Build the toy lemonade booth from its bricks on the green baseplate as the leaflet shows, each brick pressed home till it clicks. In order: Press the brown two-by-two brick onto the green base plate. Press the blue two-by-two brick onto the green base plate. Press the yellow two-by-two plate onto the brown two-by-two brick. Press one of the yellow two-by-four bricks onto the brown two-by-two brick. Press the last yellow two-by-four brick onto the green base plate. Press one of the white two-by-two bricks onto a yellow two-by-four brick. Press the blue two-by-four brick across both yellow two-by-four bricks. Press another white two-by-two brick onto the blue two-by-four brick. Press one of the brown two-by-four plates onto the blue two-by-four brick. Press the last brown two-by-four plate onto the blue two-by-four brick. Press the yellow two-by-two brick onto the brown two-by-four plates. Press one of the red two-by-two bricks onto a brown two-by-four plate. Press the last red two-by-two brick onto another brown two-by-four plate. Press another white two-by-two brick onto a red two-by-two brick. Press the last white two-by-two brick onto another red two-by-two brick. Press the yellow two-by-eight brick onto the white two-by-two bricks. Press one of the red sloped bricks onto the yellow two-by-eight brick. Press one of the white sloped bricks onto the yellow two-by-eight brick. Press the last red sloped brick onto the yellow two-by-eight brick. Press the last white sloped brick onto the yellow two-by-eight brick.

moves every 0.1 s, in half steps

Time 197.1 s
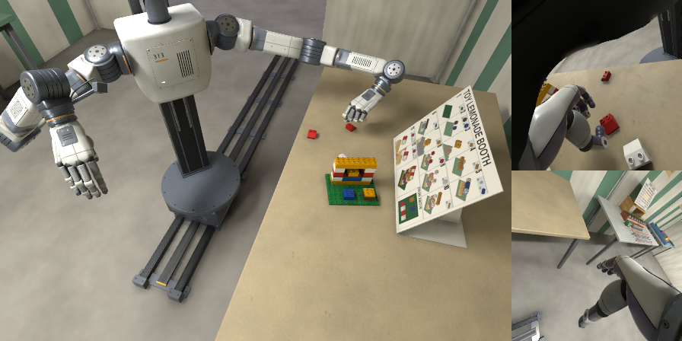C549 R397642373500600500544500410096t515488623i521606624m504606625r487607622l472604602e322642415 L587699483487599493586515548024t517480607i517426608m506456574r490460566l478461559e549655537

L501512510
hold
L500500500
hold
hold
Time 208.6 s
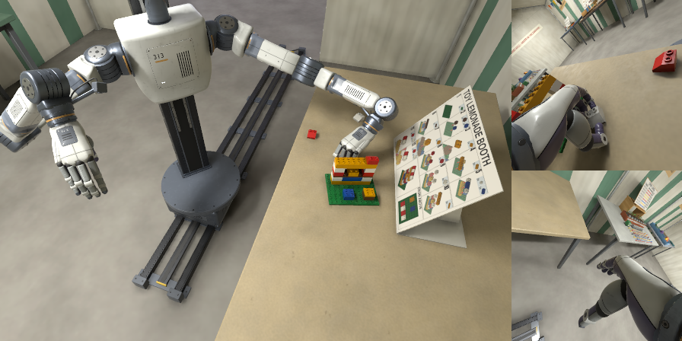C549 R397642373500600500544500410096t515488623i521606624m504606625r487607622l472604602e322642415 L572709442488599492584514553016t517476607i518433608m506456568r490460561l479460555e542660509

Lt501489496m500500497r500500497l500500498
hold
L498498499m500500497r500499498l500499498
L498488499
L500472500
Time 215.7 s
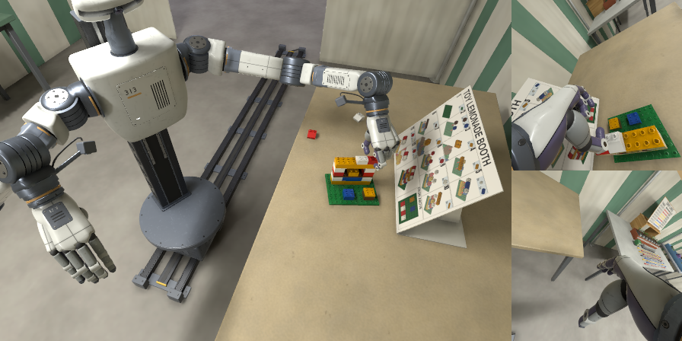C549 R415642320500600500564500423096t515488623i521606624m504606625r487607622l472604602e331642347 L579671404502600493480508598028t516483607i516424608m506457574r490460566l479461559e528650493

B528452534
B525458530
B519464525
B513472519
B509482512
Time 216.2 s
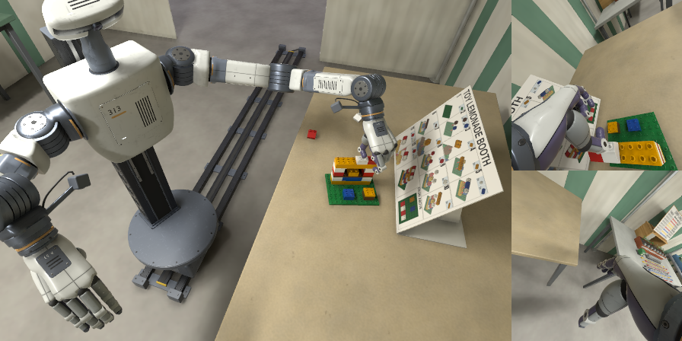C549 R421642302500600500571500430096t515488623i521606624m504606625r487607622l472604602e337642319 L576671401503600493471508595028t516483607i516424608m506457574r490460566l479461559e517650484

B504492505
hold
hold
hold
hold
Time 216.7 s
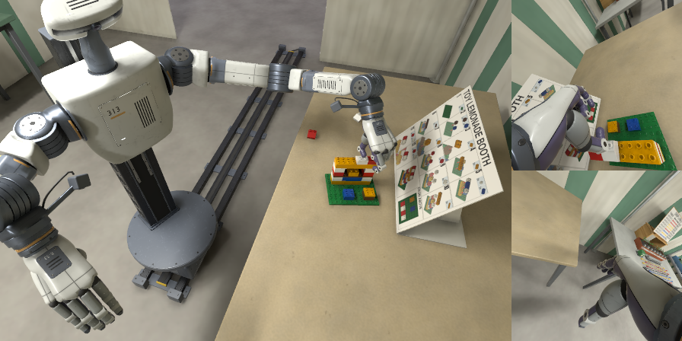C549 R422641302500600500572500430096t515488623i521606624m504606625r487607622l472604602e337642316 L576671402503600493470508595028t516483607i516424608m506457574r490460566l479461559e516650483

hold
hold
hold
L498490508500496500500t500498500i500502500
L493482515500488500500i500502499
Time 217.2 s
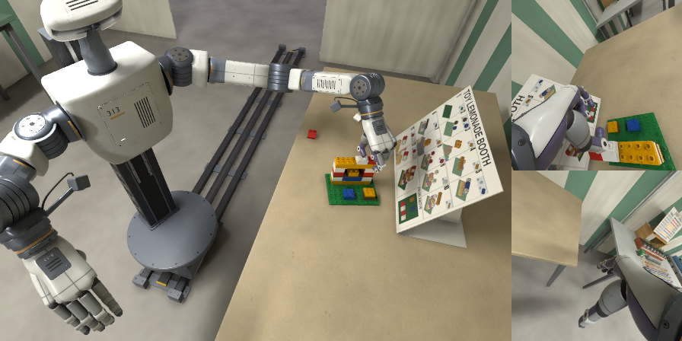C549 R422642301500600500572500430096t515488623i521606624m504606625r487607622l472604602e337642316 L576670402503600493469508595026t516482607i516425608m506457574r490460566l479461559e516650483

L491484527500478500500t501494499i501506498m500500498r500500499l500500499
L486496534500470500500t500499500i500502500m500500501r500500501l500500501
L485508540498464499500t501496499i501504499m500500499r500500499l500500499
L482514541498460499500t500501500i500498501m500500501r500500501l500500501
L482516541498458499500
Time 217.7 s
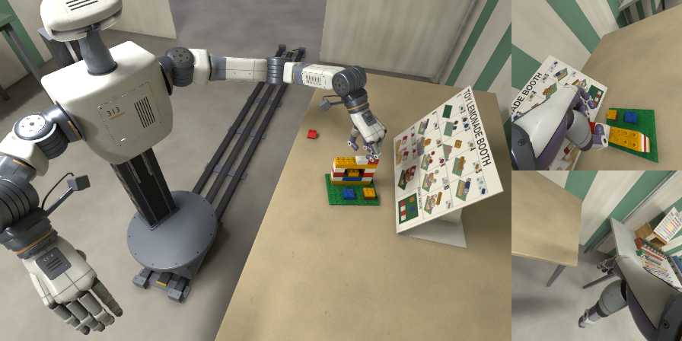C549 R422642301500600500572500430096t515488623i521606624m504606625r487607622l472604602e337642316 L573670411506600493443509582021t516479606i517428607m506457573r490460566l478461559e514651497

L482514541500460500500
L482516541500460500500
L483518539499460502500
L483520539498460499500
L485518540500460500500
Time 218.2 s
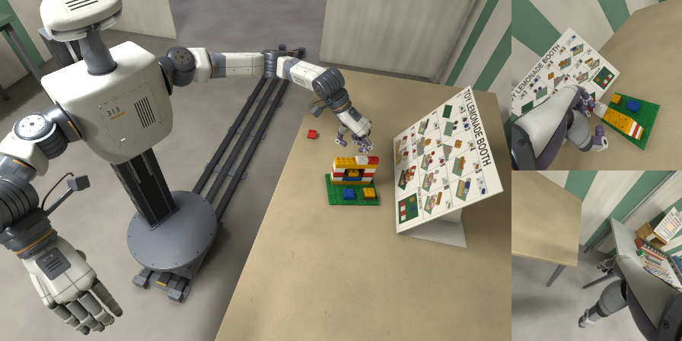C549 R422642301500600500572500430096t515488623i521606624m504606625r487607622l472604602e337642316 L568675421508599495418510557023t516480606i517427608m506457574r490460566l478461560e510651509

L485518540500460500500
L485518540500458500500
L483520539500460500500
L483518539500460500500
L483518539500460500500
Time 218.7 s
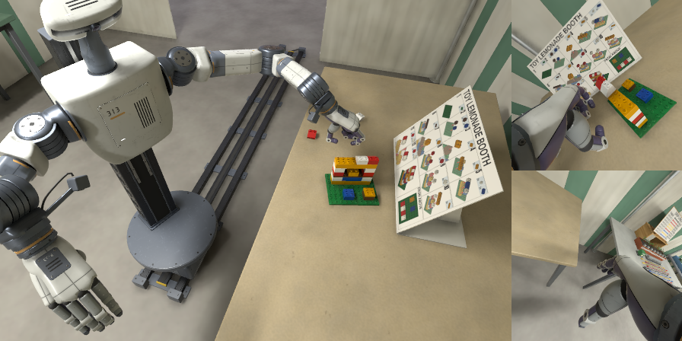C549 R422642301500600500572500430096t515488623i521606624m504606625r487607622l472604602e337642316 L565679431510599497404511525023t516480606i517427608m506457574r490460566l478461560e508651516

L483518539501458498500
L485518540501460498500
L485518540501460498500e496496510
L485518540500460500500
L483518539500460500500
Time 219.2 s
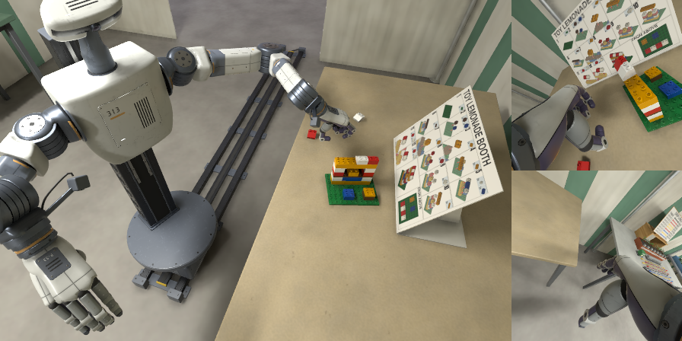C549 R422642301500600500572500430096t515488623i521606624m504606625r487607622l472604602e337642316 L561683441512599501401512490023t516480606i517427608m506457574r490460566l478461560e506651518

L484518537502460501500
L486518538503460499500
L486518538501460498500
L483520539500460500500
L483518539500458500500
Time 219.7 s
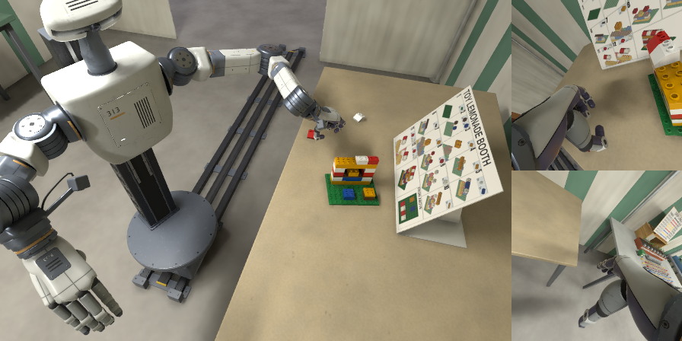C549 R422642301500600500572500430096t515488623i521606624m504606625r487607622l472604602e337642316 L557688452511599505411512457023t516480606i517427608m506457574r490460566l478461560e506652518

L483518539503458499500
L484518537503460499500
L484518537502460501500e501498498
L486518538500460500500e505470503
L485518540501460498500e510446504
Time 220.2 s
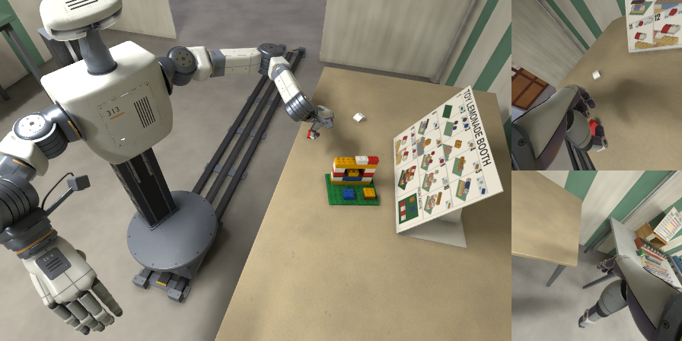C549 R422642301500600500572500430096t515488623i521606624m504606625r487607622l472604602e337642316 L553693461510599509431513429023t516480606i517427608m506457574r490460566l478461560e506652518

L485518540503460499500e511440502
L485518540502458501500e509442501
L487520541502458501500e508454495
L488522539502460501500e505468496
L487522532502466501500e504476498
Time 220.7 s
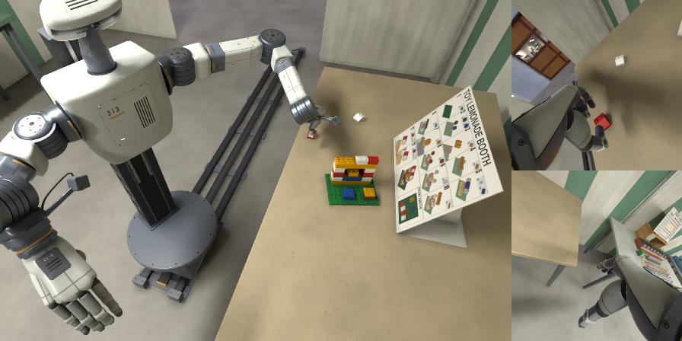C549 R422642301500600500572500430096t515488623i521606624m504606625r487607622l472604602e337642316 L549698471506599513460515409023t516480606i517427608m506457574r490460566l478461560e508639518

L489520526500472500500e503488495
L492516516500480500500e502496497
L495512511500486500500
L498508503
L499504502
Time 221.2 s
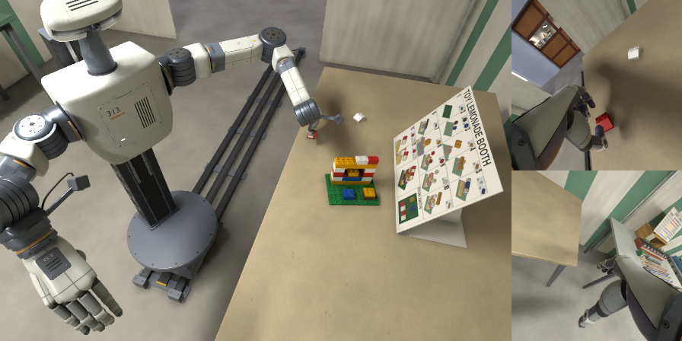C549 R422642301500600500572500430096t515488623i521606624m504606625r487607622l472604602e337642316 L547701474504599514473514405023t516480606i517427608m506457574r490460566l478461560e508638517

hold
hold
L500518500502500501500
L500534500
L500540500
L499534502
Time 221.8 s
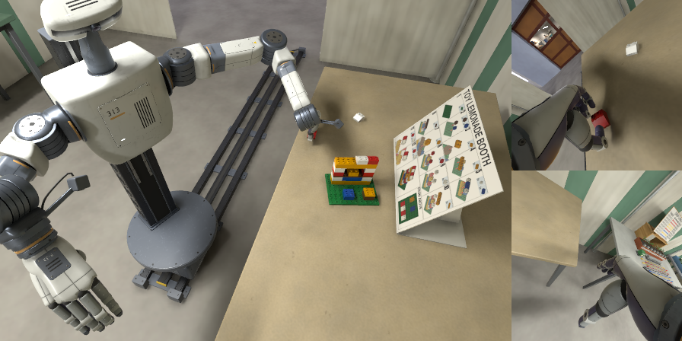C549 R422642301500600500572500430096t515488623i521606624m504606625r487607622l472604602e337642316 L548706475504599515473515405023t516480606i517427608m506457574r490460566l478461560e509639516

L500524500
L500516500
hold
hold
L500504500t500495500i500505500m500500501
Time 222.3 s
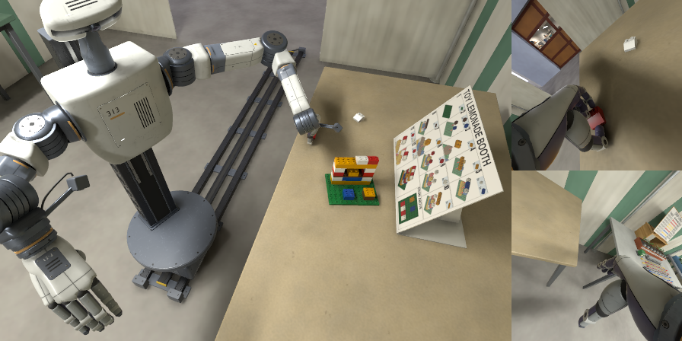C549 R422642301500600500572500430096t515488623i521606624m504606625r487607622l472604602e337642316 L547709475504599515472515405023t516480606i517427608m506457573r490460566l478461560e509640516

hold
Lt501496500i501505500
Lt500502500i500505500
L500504500i500503500
Lt500498499i500503498r500500499l501500499
Lt501492498i501507497m500500498r500500497l501500497
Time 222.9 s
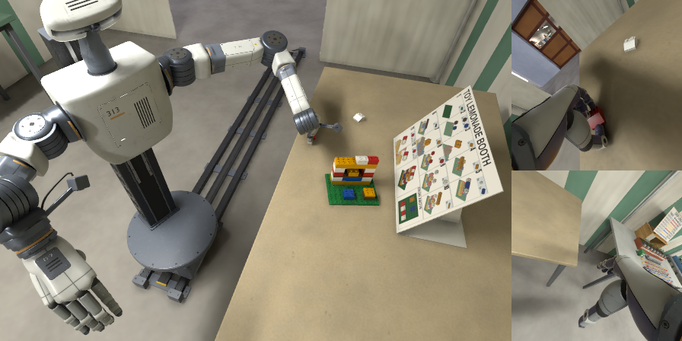C549 R422642301500600500572500430096t515488623i521606624m504606625r487607622l472604602e337642316 L547710475504599515472515405018t516478606i517433608m506457573r490460566l479461560e509640516

Lt501489497i502510495m500500497
Lm500500497r500500497l501500497
Lt501489497i502511496m500500497r500500497
Lt501489496m500500497r500500497l500500498
Lm500500497r500500497l500500498
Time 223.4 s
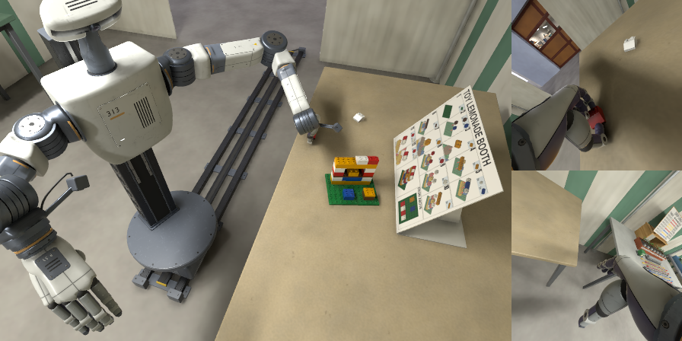C549 R422642301500600500572500430096t515488623i521606624m504606625r487607622l472604602e337642316 L547709474504599514472515405016t517476607i518433607m506457568r491460561l479461555e509640516

Lm500500497r500500497l500500498
L502498501
L502490501m500500497r500499498l500499498
L501476498500504500500
L500466496500508500500
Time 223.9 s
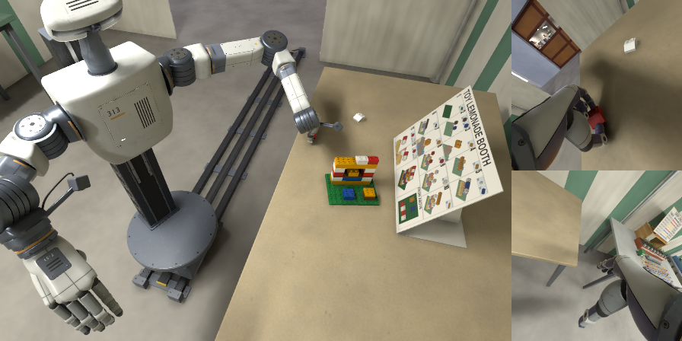C549 R422642301500600500572500430096t515488623i521606624m504606625r487607622l472604602e337642316 L548707474504599514472515405016t517476607i518434607m506456564r491459558l479460552e509640516

L501468491500516500500m500498499r499499499l500499499
L504474486500526500500
L507478481500534500500
L509478477500538500500r500499499l500499499
L508480475499540502500
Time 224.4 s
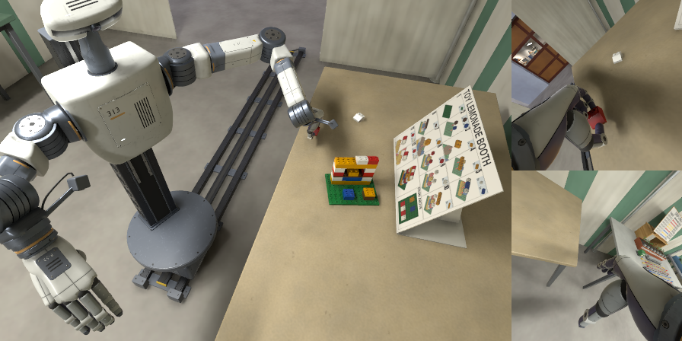C549 R422642301500600500572500430096t515488623i521606624m504606625r487607622l472604602e337642316 L549701471507599513451515414017t517476607i518434607m506455563r490458556l478458551e508638519

L507480474499542502500
L508482472499542502500
L509482473498540499500
L509484473498540499500e492490516
L509484473500542500500e491488518
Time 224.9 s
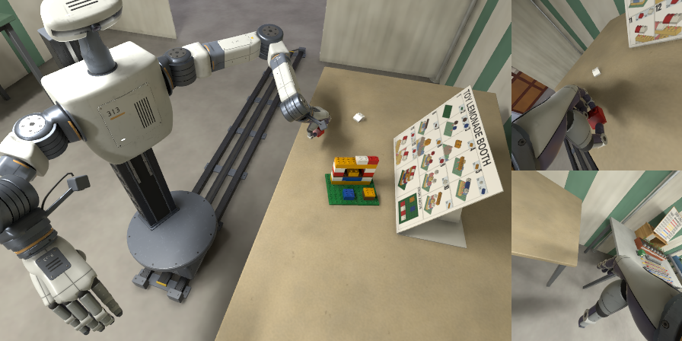C549 R422642301500600500572500430096t515488623i521606624m504606625r487607622l472604602e337642316 L551696464510599509424514437017t517476607i518434607m506455563r490458556l478458551e506637522

L508484472499542502500
L508484472499540502500
L509484473497540501500
L511484471497540501500
L511484471499542502500
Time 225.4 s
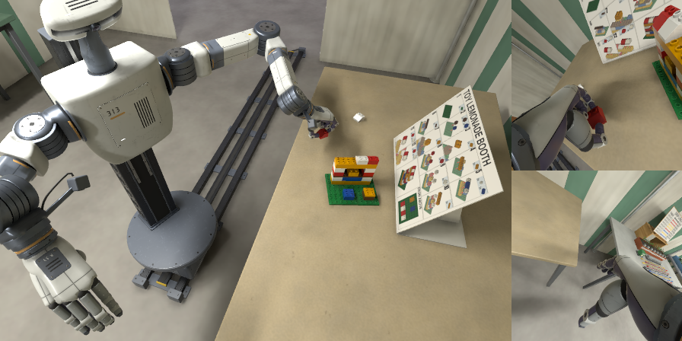C549 R422642301500600500572500430096t515488623i521606624m504606625r487607622l472604602e337642316 L553692456511599505406512467017t517476607i518434607m506455563r490458556l478458551e503635526

L511484471500540500500
L511486471500540500500
L509486473497540501500
L509484473499542502500
L509484473499542502500
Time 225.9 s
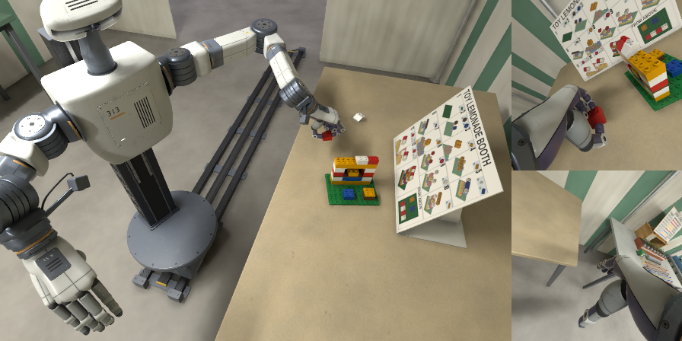C549 R422642301500600500572500430096t515488623i521606624m504606625r487607622l472604602e337642316 L556688449511599501401511502017t517476607i518434607m506455563r490458556l478458551e501635529

L509484470500540500500
L511486471499540502500
L511486471499540502500
L511484471499540502500t500489494i501510497r500499500
L511484471498540499500
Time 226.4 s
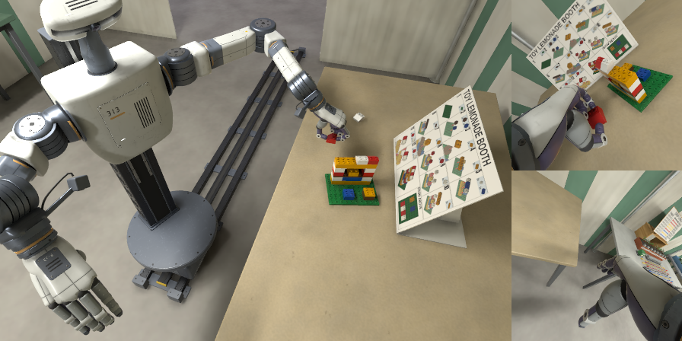C549 R422642301500600500572500430096t515488623i521606624m504606625r487607622l472604602e337642316 L558685442509600497407510536017t517476607i517433608m506455563r490458556l478458551e501634530

L511484471500542500500
L509486473500542500500
L511484471499542502500
L511484471499540502500
L512484470500540500500
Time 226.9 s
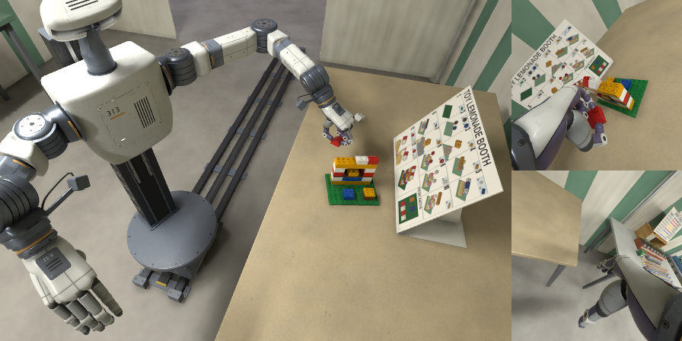C549 R422642301500600500572500430096t515488623i521606624m504606625r487607622l472604602e337642316 L561681434507600494426509567016t517475607i517433608m506455563r490457556l478458551e502634528

Re500498500 L511484471500540500500e514490478
L511484471500542500500
L511484471502542501500
L509488470502540501500
L509486470500540500500
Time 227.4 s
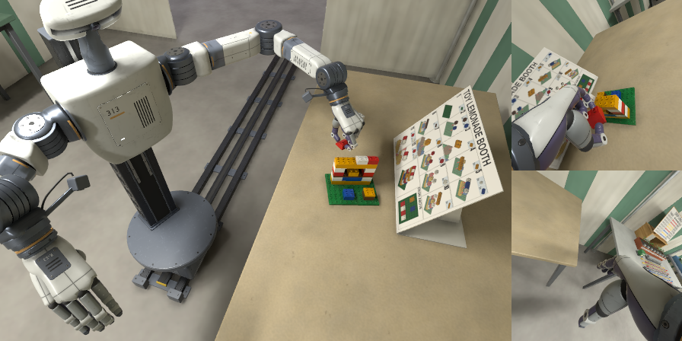C549 R422642301500600500572500430096t515488623i521606624m504606625r487607622l472604602e337642316 L563677427504600493454508588016t517475607i517433608m506455563r490457556l478458551e507632521

L511486471500540500500
L512486470500542500500
L511488471500540500500
L507494481500526500500
hold
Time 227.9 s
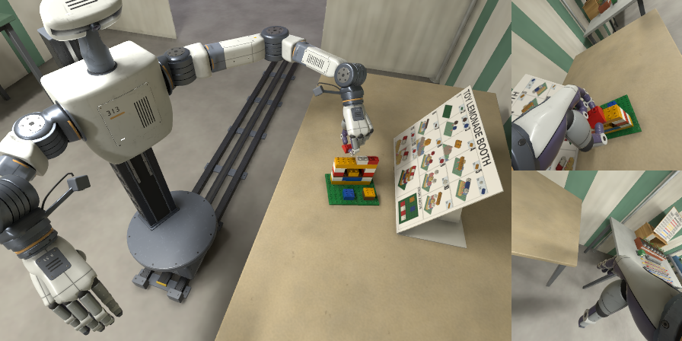C549 R422642301500600500572500430096t515488623i521606624m504606625r487607622l472604602e337642316 L565674420501600492484508598016t517475607i517433608m506455563r490457556l478458551e511633510

hold
hold
hold
L505496489503516499500
L507496476503530499500e516494451
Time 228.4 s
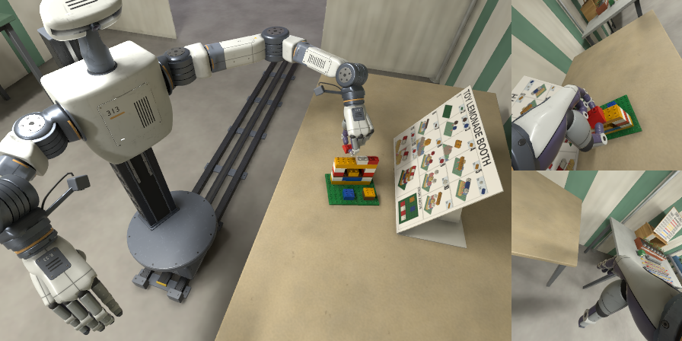C549 R422642302500600500572500430096t515488623i521606624m504606625r487607622l472604602e337642316 L566674420501600492488508599016t517475607i517433608m506455563r490457556l478458551e512633509

L508510475502530501500
L506526483500518500500
L502530492500508500500
L501524498
L502514501
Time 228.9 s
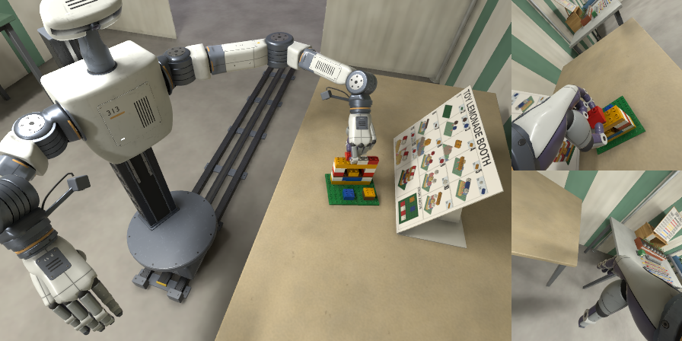C549 R422642301500600500572500430096t515488623i521606624m504606625r487607622l472604602e337642316 L567678416500600493503507600016t517475607i517433608m506455563r490457556l478458551e514634501

L500506500500500500500
hold
hold
hold
L504504500
L506508501
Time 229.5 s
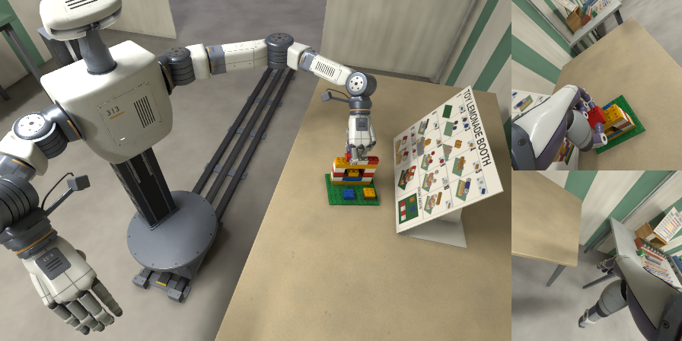C549 R422642301500600500572500430096t515488623i521606624m504606625r487607622l472604602e337642316 L567679416500600493503507600016t517475607i517433608m506455563r490457556l478458551e514635501

L506510501
L504508500
L503506499
L501508498
L500512500
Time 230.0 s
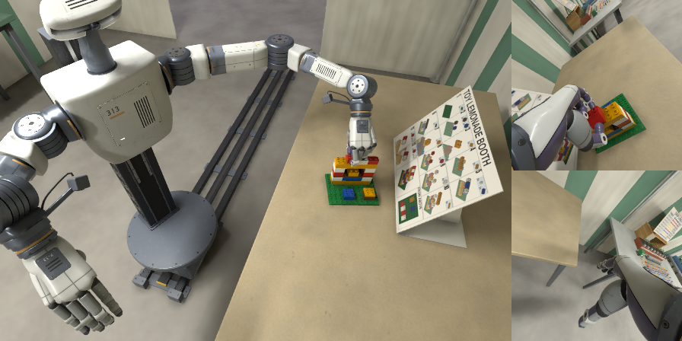C549 R422642301500600500572500430096t515488623i521606624m504606625r487607622l472604602e337642316 L568681416500600493503507600016t517475607i517433608m506455563r490457556l478458551e515635500

L500516500
L499520502
L500526500
L500526500
hold
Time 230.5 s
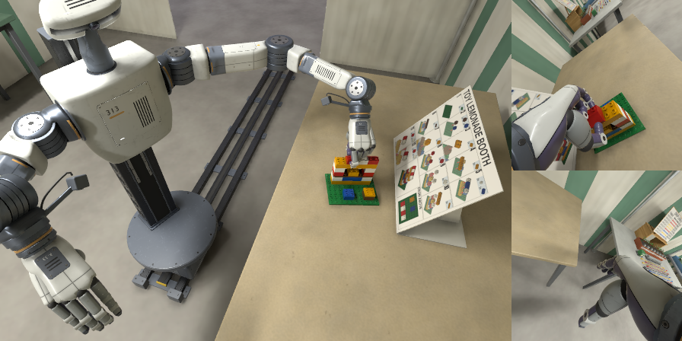C549 R421641302500600500572500430096t515488623i521606624m504606625r487607622l472604602e337642316 L568683416500600492503508600016t516474605i517432608m506455563r490457556l478458551e515636500

hold
L500510500t500495498i501506498
L500502500500500500500t500500501i500501500
L500498500t500502500i500498500
L500494500t499505500i499496500
L500484500t499506501i499494500m500501503r500501502l500501501
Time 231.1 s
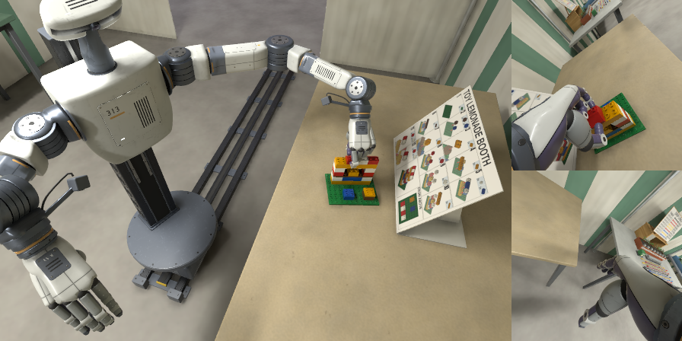C549 R422642301500600500572500430096t515488623i521606624m504606625r487607622l472604602e337642316 L568683416500600492503508600020t516477606i517430608m506455563r490457556l478458551e514636501

L499470502t500503501m500501506r500503503l501503503
L502460508500494500500i500498499m500500506r500502506l500501504
Re500498500 L507456519500484500500m500500506r500501504l500501503e494478522
L513466536500474500500m500501505r500500503l501501505e489480538
L517482548497466501500m500501504r500500502l501501504e482488552
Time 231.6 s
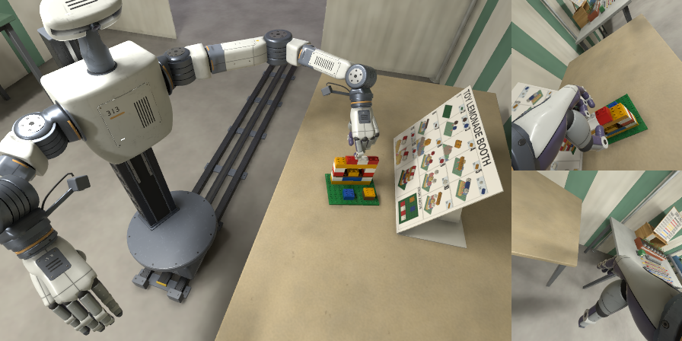C549 R422642301500600500572500430096t515488623i521606624m504606625r487607622l472604602e337642316 L569674419501600492493508599024t516480607i516426607m506456572r490460562l478461556e513632505

L518500555497460501500r500500502l501500503
L519508556498460499500r500500502l500500502
L520516555500460500500m500500501r500500502
L519516554500460500500r500500502
L519520554498460499500
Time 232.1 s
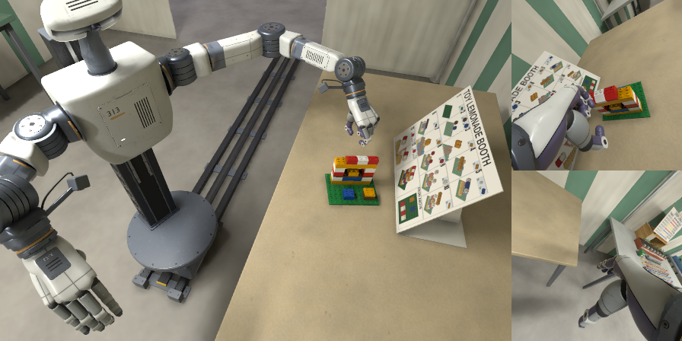C549 R422642301500600500572500430096t515488623i521606624m504606625r487607622l472604602e337642316 L574676433504600492460509591024t516480607i516426607m506456574r490460565l479461560e508633518

L519518554498460499500
L520520555498460499500
L519520554500460500500
L519520554500460500500
L520518552498458499500
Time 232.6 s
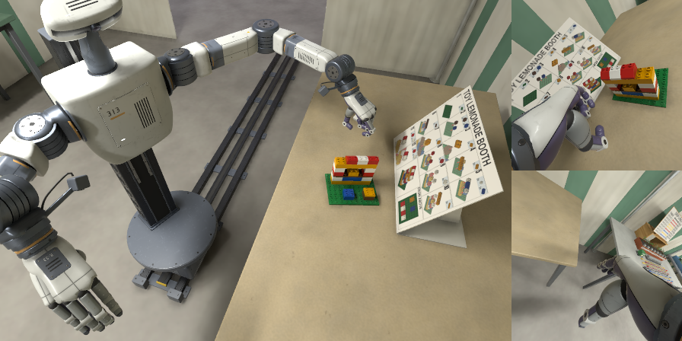C549 R422642301500600500572500430096t515488623i521606624m504606625r487607622l472604602e337642316 L579680446507599493431510572024t516480607i516426607m506456574r490460566l479461560e503634527

L520518552499460497500
L517520553501460498500
L519520554500460500500
L519520554498460499500
L520520552499460497500
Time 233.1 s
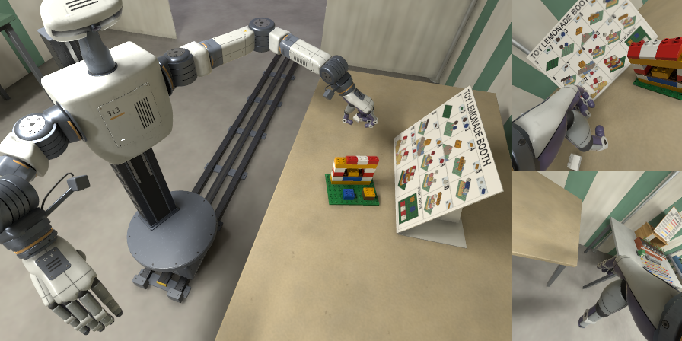C549 R422642301500600500572500430096t515488623i521606624m504606625r487607622l472604602e337642316 L584685460510599495411512544024t516480607i516426607m506456574r490460566l479461560e499635532

L519520554501458498500
L520518552500460500500
L519518554500460500500
L520518552501460498500
L519520554501458498500
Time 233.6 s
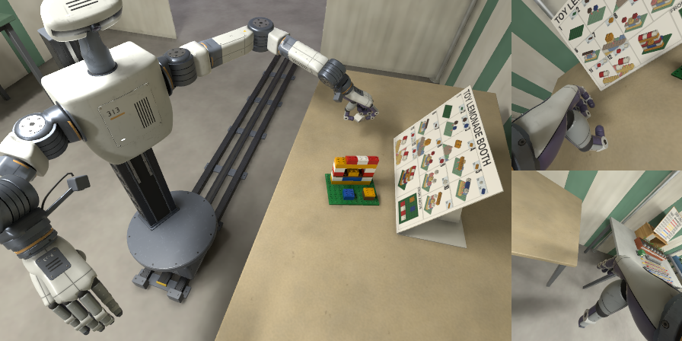C549 R422642301500600500572500430096t515488623i521606624m504606625r487607622l472604602e337642316 L589690473512599499401512510024t516480607i516426607m506456574r490460566l479461560e498635533

L520520552501460498500
L520520552501460498500
L520518552501460498500
L520520552501460498500
L520522552501460498500
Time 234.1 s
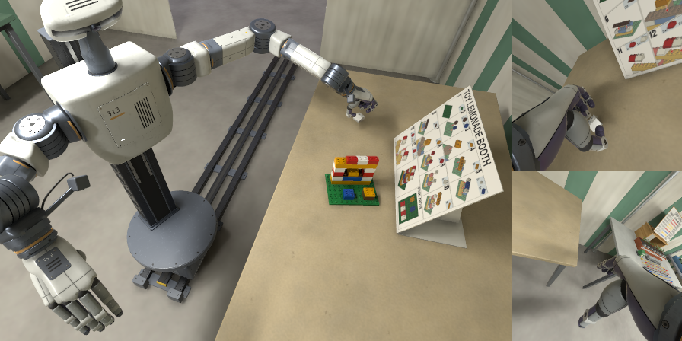C549 R422642301500600500572500430096t515488623i521606624m504606625r487607622l472604602e337642316 L594695487513599503404514476024t516480607i516426607m506456574r490460566l479461560e500636531

L519522549501460498500e516500482
L516522543501464498500e517498480
L514520534501470498500e514498481
L509518524500480500500
L505514515500488500500
